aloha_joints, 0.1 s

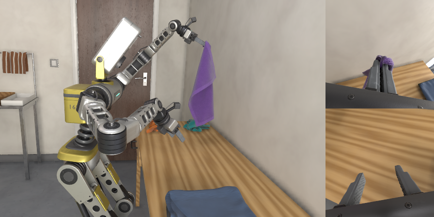R joints 74 62 -72 137 -117 63 -142, 410 -119 976, 52 43 -74, 64 -77 0, 60. L joints 140 48 -93 73 100 -72 14, 548 280 1392, 85 -24 -47, -28 -96 0, 3. Torso joints 377. Base. Camera 370 -1165 1363, -3 97 -24, 100 4 5
[2.447, 0.845, -1.627, 1.272, 1.744, -1.251, 0.237, 0.03, 1.286, 1.083, -1.257, 2.387, -2.048, 1.100, -2.486, 0.54, 0.377, 0.000, 0.000, 0.000]

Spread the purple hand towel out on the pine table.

[2.449, 0.842, -1.629, 1.273, 1.740, -1.252, 0.243, 0.01, 1.284, 1.089, -1.257, 2.391, -2.049, 1.097, -2.487, 0.54, 0.377, 0.004, 0.000, 0.071]
